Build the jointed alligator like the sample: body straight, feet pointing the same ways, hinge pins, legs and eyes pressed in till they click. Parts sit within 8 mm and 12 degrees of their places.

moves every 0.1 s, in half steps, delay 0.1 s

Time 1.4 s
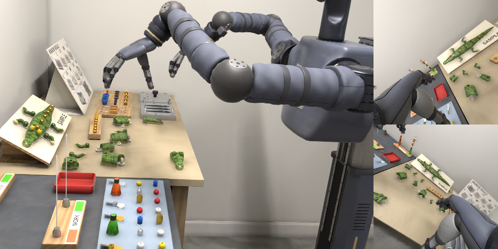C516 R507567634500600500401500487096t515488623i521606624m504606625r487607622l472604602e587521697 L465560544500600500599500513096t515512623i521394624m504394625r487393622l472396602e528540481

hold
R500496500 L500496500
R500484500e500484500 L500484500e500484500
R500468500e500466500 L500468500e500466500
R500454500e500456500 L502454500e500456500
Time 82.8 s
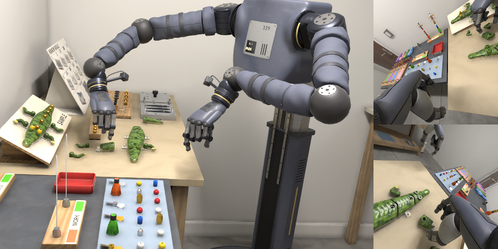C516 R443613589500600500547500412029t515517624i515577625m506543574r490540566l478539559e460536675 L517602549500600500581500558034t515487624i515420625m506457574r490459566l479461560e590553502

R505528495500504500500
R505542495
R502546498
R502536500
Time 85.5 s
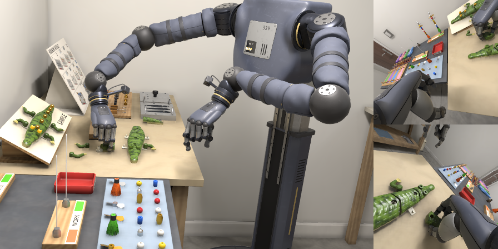C516 R444624589500600500545500411014t515526624i515567625m506544566r490540559l479540554e462542673 L517602549500600500581500558034t515487624i515420625m506457574r490459566l479461560e590553502

R503468509500508500500e493470519
R506462527500524500500m500501498r500501499l500501498
R510466548502540500500
R517478566502556500500
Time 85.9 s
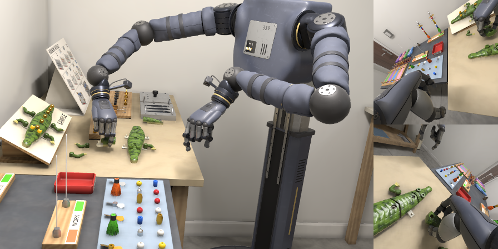C516 R445617592500600500534500406015t515526624i515567625m506544563r490541557l478541552e461534682 L517602549500600500581500558034t515487624i515420625m506457574r490459566l479461560e591553502

R520488572500562500500r499501499e512442583
R519492566498556500500
R519494554498550498500e522476564
R518496552500550498500e531508568
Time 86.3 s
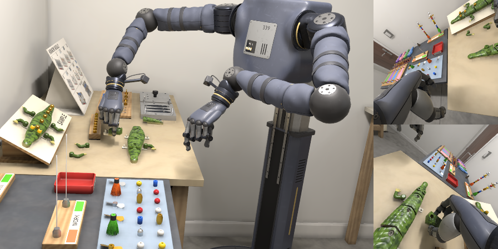C516 R449614607500600500493500400015t515526624i515567625m506545563r490542556l478541551e464525699 L517602549500600500581500558034t515487624i515420625m506457574r490459566l479461560e591553502

R517496558502554498500e544530578
R515494565500558500500e552532580
R516494576500564502500
R519494580502572502500
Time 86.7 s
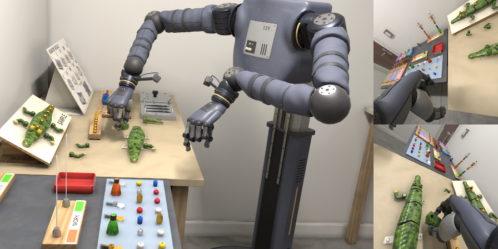C516 R453613620501600500454500411015t515526624i515567625m506545563r490542556l478541551e475530715 L517602549500600500581500558034t515487624i515420625m506457574r490459566l479461560e591553502

R521496581500576500500
R519498580500576500500
R519500580500572500500
R519500578500568500500
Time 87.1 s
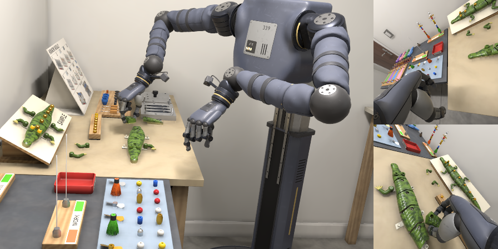C516 R457612638500600500414500448015t515526624i515567625m506545563r490542556l478541551e482528724 L517602549500600500581500558034t515487624i515420625m506457574r490459566l479461560e591553502

R516500561500556500500
R512500540502538500500
R507502521502520498500
R503502509502508498500
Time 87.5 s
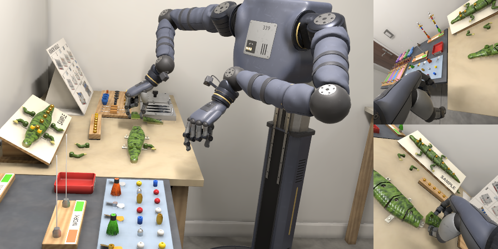C516 R460612649499600499402499480015t515526624i515567625m506545563r490542556l478541551e484527726 L517602549500600500581500558034t515487624i515420625m506457574r490459566l479461560e591553502

hold
R500500498
hold
R503508496
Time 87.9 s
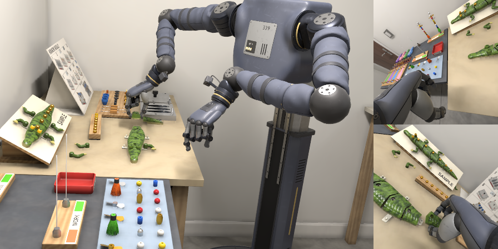C516 R460612650500600500401500484015t515526624i515567625m506545563r490542556l478541551e484527726 L517602549500600500581500558034t515487624i515420625m506457574r490459566l479461560e591553502

R507520495
R507530495500502500500
R505534497
R502532500
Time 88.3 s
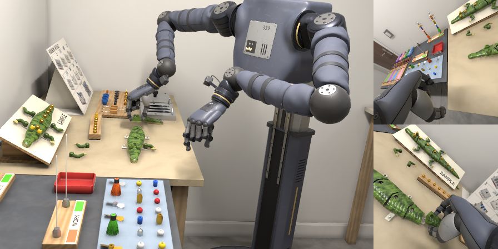C516 R461617649500600500401500484015t515526624i515567625m506545563r490542556l478541551e482531724 L517602549500600500581500558034t515487624i515420625m506457574r490459566l479461560e590553502

R500526500
R500520500
R500518500
R500512500
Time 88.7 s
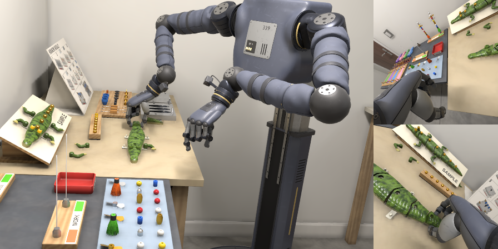C516 R462623649500600500401500484015t515526624i515567625m506545563r490542556l478541551e481533722 L517602549500600500581500558034t515487624i515420625m506457574r490459566l479461560e590553502

hold
R502504500
hold
hold
R500498500
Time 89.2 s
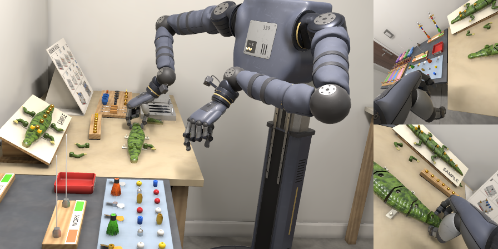C516 R462623649500600500401500484015t515526624i515566625m506545563r490542556l478541551e481533722 L517602549500600500581500558034t515487624i515420625m506457574r490459566l479461560e590553502

R500490500
R500490500
R502494500
R502500500
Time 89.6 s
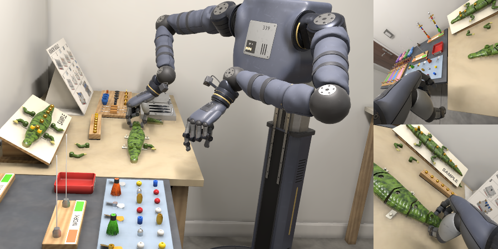C516 R462622649500600500401500484015t515526624i515566625m506545563r490542556l478541551e481533723 L517602549500600500581500558034t515487624i515420625m506457574r490459566l479461560e591553502

R502502502
R500502502
R496502501
R496502499
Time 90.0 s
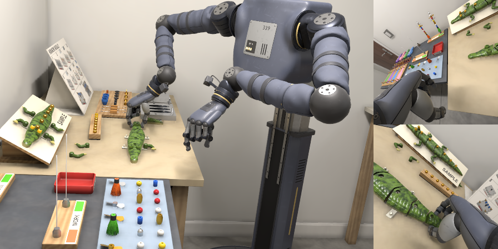C516 R461622649500600500401500484015t515526624i515566625m506545563r490542556l478541551e482533723 L517602549500600500581500558034t515487624i515420625m506457574r490459566l479461560e591553502

R499500496
R503500496
R502502500
R502504502
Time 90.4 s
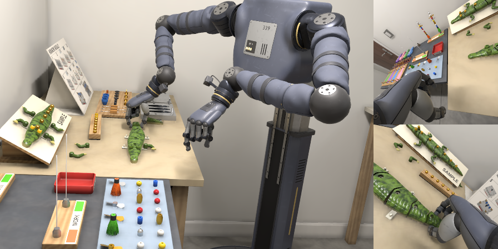C516 R461623649500600500401500484015t515526624i515566625m506545563r490542556l478541551e481533722 L517602549500600500581500558034t515487624i515420625m506457574r490459566l479461560e590553502

R502506502
R500506500e495498495
hold
hold
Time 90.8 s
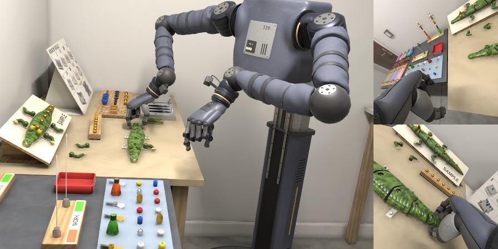C516 R461624649500600500401500484015t515526624i515566625m506545563r490542556l478541551e481533722 L517602549500600500581500558034t515487624i515420625m506457574r490459566l479461560e591553503

hold
R502500500t502513497i502487497r500501500
Rt501506499i501494499
Rt500499500i500500499r500499500
Rt500498500i500501500r500499500
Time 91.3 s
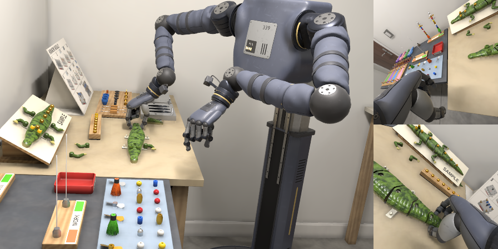C516 R462624649500600500401500484015t515526624i515567626m506545563r490543556l478541551e481533722 L517602549500600500581500558034t515487624i515420625m506457574r490459566l479461560e591553503

Rt500497500i500503500
Rt500497500i500504500
Rt500495500i500506500m500499503r500499502l500499501
Rm500499507r500499504l500499503
Rm500499509l501498507
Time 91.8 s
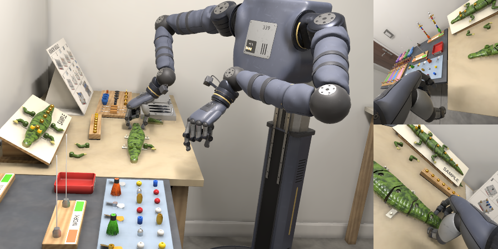C516 R462624649500600500401500484023t515520624i515573625m506544564r490541557l478541551e481533722 L517602549500600500581500558034t515487624i515420625m506457574r490459566l479461560e591553503

Rr500499506
Ri500501500m500500505l500500503
R500490500r500500504l500500502
R500474500t500501500i500499500r500500503l500500502
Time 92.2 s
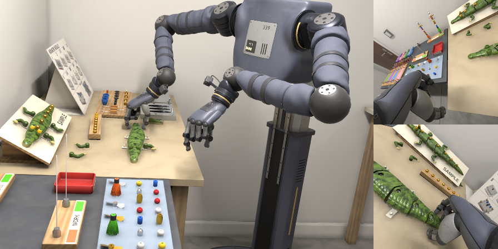C516 R462624649500600500401500484026t515519624i515575625m506543573r490540564l478539557e481533722 L517602549500600500581500558034t515487624i515420625m506457574r490459566l479461560e591553503

R501462504498492500500t500502500i500498500
R504456513498482500500t500507499i500493499m500500499r500501500l501500500
R510464526500464500500t500502500i500498500m499500500r500500501l501500500
R516480539500444500500t500506499i500494499m500500499r500500499l500500499
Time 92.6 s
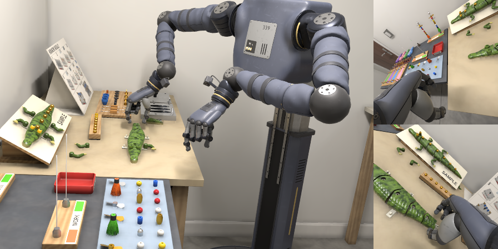C516 R462615651500600500403500475020t515522624i515571625m506543573r490540565l479539559e486524728 L517602549500600500581500558034t515487624i515420625m506457574r490459566l479461560e591553503

R518492552500432500500t500498501i500501501m500500501r500500501l500500501
R519496556500424500500t500503500i500496500m500501500r500500499l500499500
R520498552498428500500t500498501i500502501m500500501r500500501l500500501
R517498543498440500500i500501500
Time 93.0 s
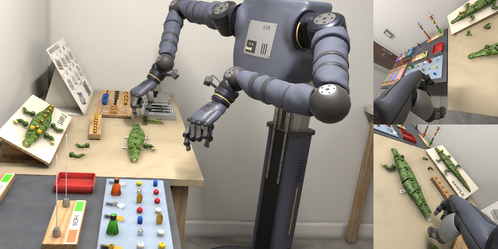C516 R466614662500600500428500430018t515524624i515569625m506543573r490540565l479539559e497510737 L517602549500600500581500558034t515487624i515420625m506457574r490459566l479461560e591553503

R514498537500448500500m500500501
R512496535500450500500
R512496535498452500500
R512498535498452498500
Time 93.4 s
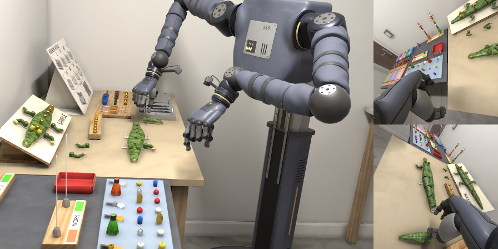C516 R469613670499600500461500408020t515523625i515571625m506543574r490540566l478539560e497501735 L517602549500600500581500558034t515487624i515420625m506457574r490459566l479461560e591553503

R512498528500458498500e476468476
R509500522500470498500e481480481
R506500513500482500500
hold
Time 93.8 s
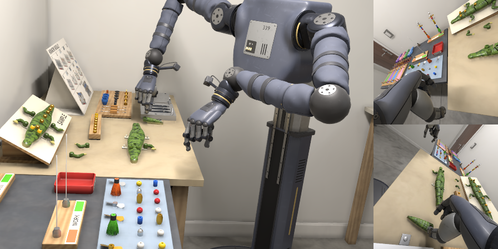C516 R471613675500600500487500401020t515523625i515571625m506543574r490540566l478539560e494496732 L517602549500600500581500558034t515487624i515420625m506457574r490459566l479461560e590553502

hold
R500502500
R500510498
R500522498
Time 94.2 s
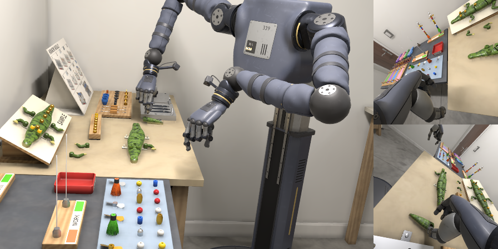C516 R471613676500600500489500401020t515523625i515571625m506543574r490540566l478539560e493497732 L517602549500600500581500558034t515487624i515420625m506457574r490459566l479461560e590553502

R502536500
R502544500
R500540500
R500530500
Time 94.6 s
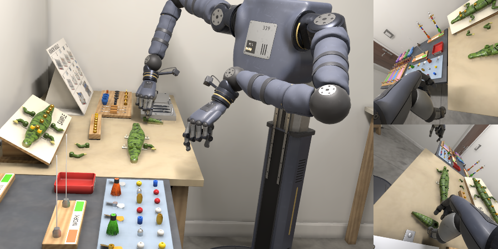C516 R472621676500600500489500401020t515523625i515571625m506543574r490540566l478539560e492505732 L517602549500600500581500558034t515487624i515420625m506457574r490459566l479461560e590553502

R500514500
hold
R500500500
Rt500506500i500495500
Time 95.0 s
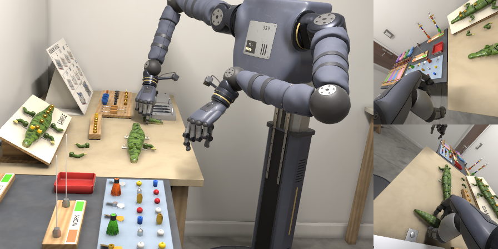C516 R472624676500600500489500401020t515523625i515571625m506543574r490540566l478539560e491507733 L517602549500600500581500558034t515487624i515420625m506457574r490459566l479461560e590553502

hold
Rt500506500i500495500
Rt500505500i500495500
Rt500504500i500495500
